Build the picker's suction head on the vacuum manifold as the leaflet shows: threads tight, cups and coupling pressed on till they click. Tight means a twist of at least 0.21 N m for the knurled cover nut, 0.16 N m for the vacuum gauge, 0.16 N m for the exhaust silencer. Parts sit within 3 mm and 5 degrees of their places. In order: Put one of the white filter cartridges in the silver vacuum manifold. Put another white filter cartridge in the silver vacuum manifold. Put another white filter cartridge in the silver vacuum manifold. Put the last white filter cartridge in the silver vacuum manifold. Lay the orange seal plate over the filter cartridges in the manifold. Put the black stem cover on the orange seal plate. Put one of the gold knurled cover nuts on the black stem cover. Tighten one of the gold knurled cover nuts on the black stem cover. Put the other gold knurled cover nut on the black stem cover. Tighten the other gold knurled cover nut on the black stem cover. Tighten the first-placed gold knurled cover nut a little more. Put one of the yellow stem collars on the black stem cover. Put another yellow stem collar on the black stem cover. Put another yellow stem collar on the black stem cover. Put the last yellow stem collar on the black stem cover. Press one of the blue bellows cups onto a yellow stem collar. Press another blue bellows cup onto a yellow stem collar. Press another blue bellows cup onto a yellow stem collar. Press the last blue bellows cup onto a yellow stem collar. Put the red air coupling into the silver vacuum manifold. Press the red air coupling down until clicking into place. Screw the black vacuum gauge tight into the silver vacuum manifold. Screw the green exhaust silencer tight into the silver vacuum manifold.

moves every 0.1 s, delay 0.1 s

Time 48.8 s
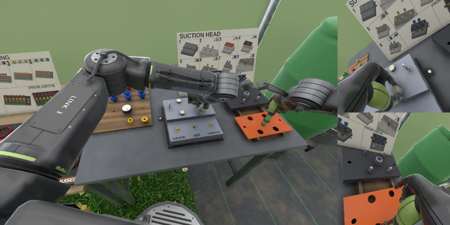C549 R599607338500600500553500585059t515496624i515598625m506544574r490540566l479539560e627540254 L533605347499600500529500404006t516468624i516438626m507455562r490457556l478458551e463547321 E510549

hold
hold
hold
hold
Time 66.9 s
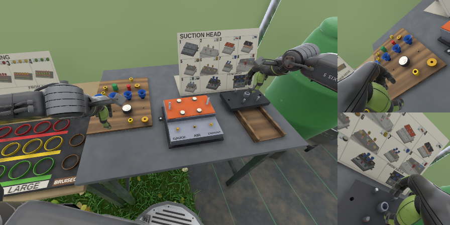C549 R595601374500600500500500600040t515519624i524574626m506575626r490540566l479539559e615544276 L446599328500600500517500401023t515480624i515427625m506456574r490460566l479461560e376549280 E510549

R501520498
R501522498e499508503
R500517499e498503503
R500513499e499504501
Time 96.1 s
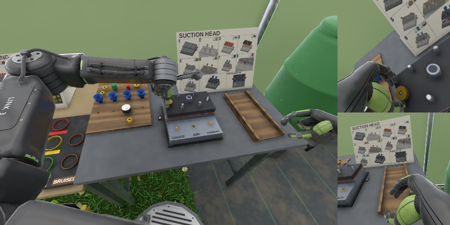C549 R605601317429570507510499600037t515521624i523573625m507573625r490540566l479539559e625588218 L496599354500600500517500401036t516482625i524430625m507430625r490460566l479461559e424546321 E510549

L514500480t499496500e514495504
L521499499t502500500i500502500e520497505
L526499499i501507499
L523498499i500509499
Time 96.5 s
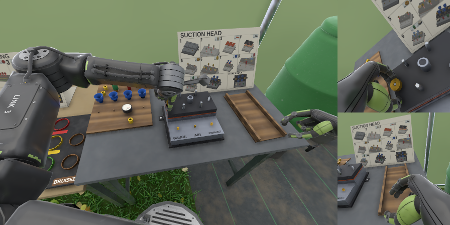C549 R606601317429570507510500600037t515521624i523573625m507573625r490540566l479539559e625587217 L502599348500600501518501402035t514476624i524424626m506427626r490460566l479461559e429545321 E510549

L512499516t501496500i499501500m500507499
L497500530t501491499i499499500m500511498r500500497l500499498
L485500518i500499500m500506499l501500497
L479499499t500504500i500501500m500499500r500500501l500500501
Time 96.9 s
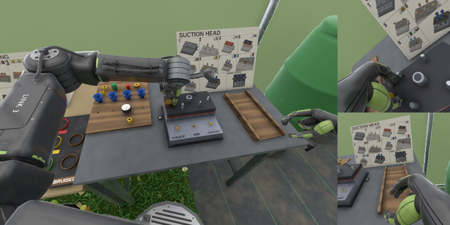C549 R605601317429570508510499600037t515521624i523573625m507573625r490540566l479539559e625588218 L505599356500600500517500401027t516472624i523428625m506431625r490460564l478461558e432546322 E510549

L474499497t496506500m500498500r500500502l500500502e479497495
L472500502t492508500l500500502
L478500503t486503500r500500501
L487500503t486492499
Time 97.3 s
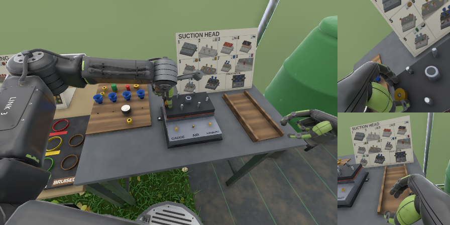C549 R605602317429570507510499600037t515521624i523573625m507573625r490540566l479539559e624588218 L496600356500600500517500401044t523488625i523429625m506430625r490460566l479461559e424546321 E510549

Lt490489499
Lt497494500
Lt502497500
hold
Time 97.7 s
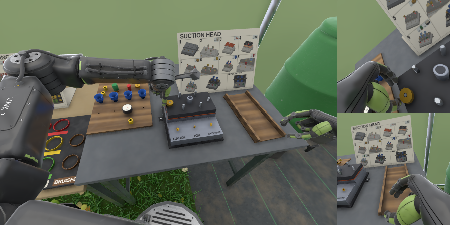C549 R606602317429570507510499600037t515521624i523573625m507573625r490540566l479539559e625588218 L496600356500600500517500401032t511477624i523429625m506430625r490460566l479461559e423546320 E510549

L499499498t503500500
L499499499
L500499499t503500500
hold
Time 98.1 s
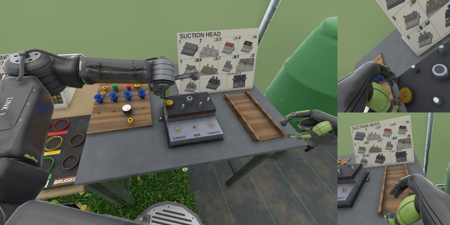C549 R605602317429570507510499600037t515521624i523573625m507573625r490540566l479539559e625588218 L496600356500600500517500401032t514476624i523429625m506430625r490460566l479461559e423546320 E510549

hold
L500498496
L503499478t503501501
L507499464t503501501
L513499478
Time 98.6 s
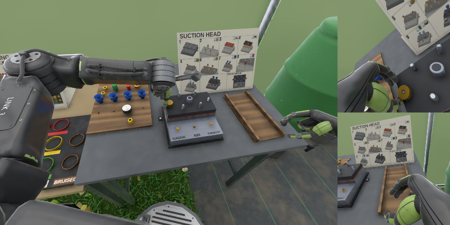C549 R606602317429570507510499600037t515521624i523573625m507573625r490540566l479539559e625588218 L497600352500600500517500401032t515477624i523429625m506430625r490460566l479461559e424546320 E510549

L518500498t499500500i500504500
L524500500i501510499e524497505
L525500498i501512498
L514500513i500510498m501508499
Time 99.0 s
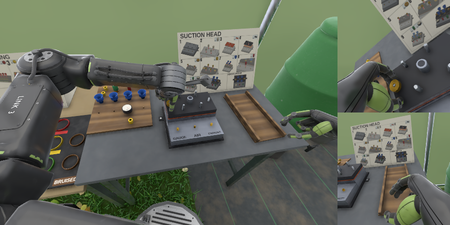C549 R606601317430571507510499600037t515521624i523573625m507573625r490540566l479539559e626588217 L504600348500600501518501402038t516477625i524424626m505423626r490460566l479461559e431545321 E510549

L499500530i500502500
L485500521i500498501
L478500501i500497501m500501500
L475499496m500499500
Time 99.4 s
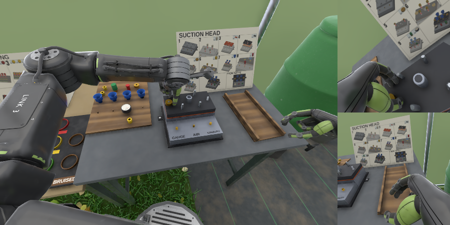C549 R605601317429570507510499600037t515521624i523573625m507573625r490540566l479539559e624588218 L504599356500600500517500401031t516477625i524432625m506431625r490460566l479461559e431546322 E510549

L474499498t494499499
L484500483t493494499e489497497
L499500468t493490498e502494500
L512500479t498496499e515499504
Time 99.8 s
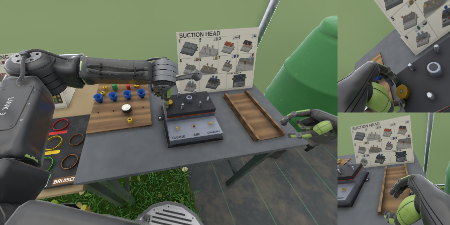C549 R605602317429570507510499600037t515521624i523573625m507573625r490540566l479539559e625588218 L497600352500600500517500401035t516480625i524430625m506430625r490460566l479461559e424547320 E510549

L519500497t500499500i499503499e519501505
L525500500i500509499
L524501498t501501501i500511499
L515499513i499509499m501507499
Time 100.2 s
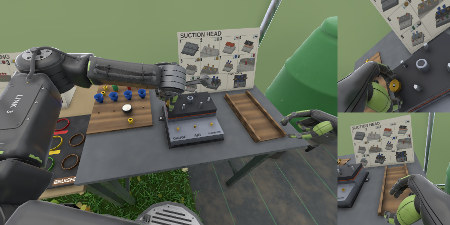C549 R606601317429570507510500600037t515521624i523573625m507573625r490540566l479539559e625588217 L503600348500600501518501402037t514476624i524425626m505424626r490460566l479461559e431545321 E510549

L500499530i500502500
L486499521i500498500m500506499
L478499501m500501500
L475499496i500498500m500499500
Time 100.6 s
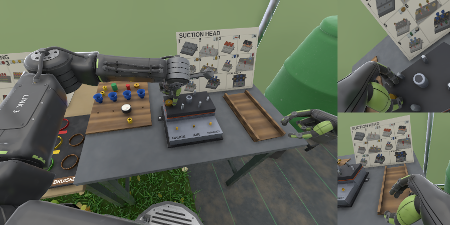C549 R605601317429570507510499600037t515521624i523573625m507573625r490540566l479539559e624588218 L505600356500600500517500401031t516477625i524432625m506431625r490460566l479461559e431546322 E510549

L474500497e478497494
L483500482t492496499
L495500468t489492499
L510499479t494496499
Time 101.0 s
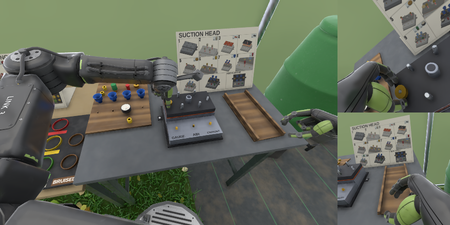C549 R605601317429570507510499600037t515521624i523573625m507573625r490540566l479539559e624588218 L497599352500600500517500401035t519480625i524430625m506430625r490460566l479461559e423545320 E510549

L520500498t497499500
L526500500t499500500i500509499
L527499498i501511499
L516499513t501500500i500510499m501505499e513499503
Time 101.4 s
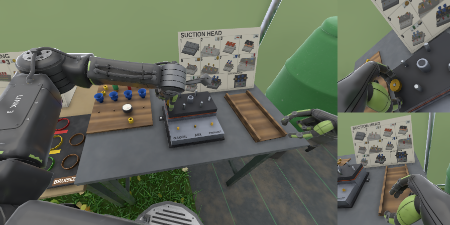C549 R606601317430571507510499600037t515521624i523573625m507573625r490540566l479539559e626588217 L503599348500600501518501402037t514476624i524424626m505425626r490460566l479461559e431546321 E510549

L503499529i500504499m501510498e502497500
L487499520i500498500m500505499e490499498
L478501500m500501500
L475498496
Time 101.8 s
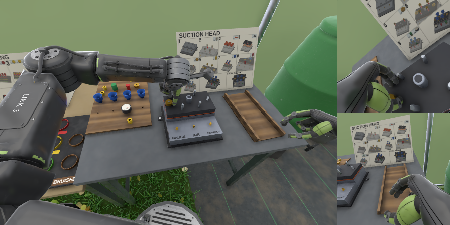C549 R605602317429570507510500600037t515521624i523573625m507573625r490540566l479539559e624588218 L504600356500600500517500401030t516476624i524432625m506430625r490460566l479461559e431546322 E510549

L474500497t494501500m500499500
L482500481t487501500m500499500
L492500465t479500500
L505499478t483499499e512498503
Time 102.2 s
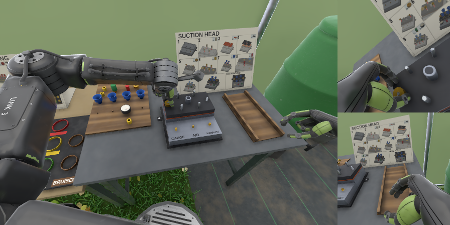C549 R605602317429570507510499600037t515521624i523573625m507573625r490540566l479539559e623588217 L497600352500600500517500401033t527478625i524430625m506430625r490460566l479461559e423547320 E510549

L518500498t496499500e521496505
L526500500t501499500i499510499
L527500498t503500500i500511498
L519499514t502500500i500512499m501502500
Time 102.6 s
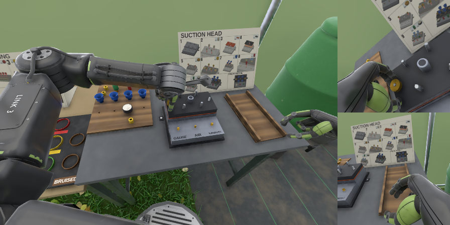C549 R606601317429570507510500600037t515521624i523573625m507573625r490540566l479539559e626588218 L503600348499600501519501402036t513477624i524423626m504428625r490460566l479461559e431545321 E510549

L504500530i500508499m503509498
L488499520i500499500m501505499
L479499499i500496501m501501500
L474499495
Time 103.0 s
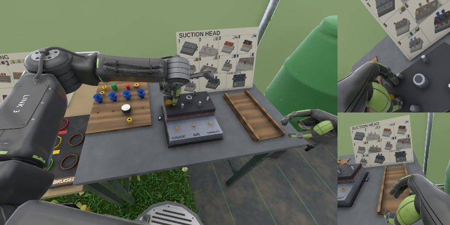C549 R605601317429570507510499600037t515521624i523573625m507573625r490540566l479539559e624588218 L504600356500600500517500401030t515477624i524434625m507430625r490460566l479461559e431546322 E510549

L473499497m500499500e478497494
L482500481t489501501e489497497
L493500465t483500501e500499500
L506499478t482498499e512500503
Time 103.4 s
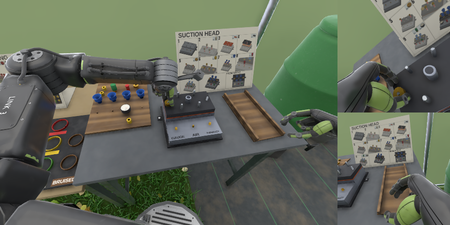C549 R605602317429570507510500600037t515521624i523573625m507573625r490540566l479539559e623588217 L497601352500600500517500401033t527478625i524430626m507430625r490460566l479461559e423547320 E510549

L518502497t495499499e521500505
L525500500t499500500i500509499
L526500497t503500500i500511498
L520499503i500512498
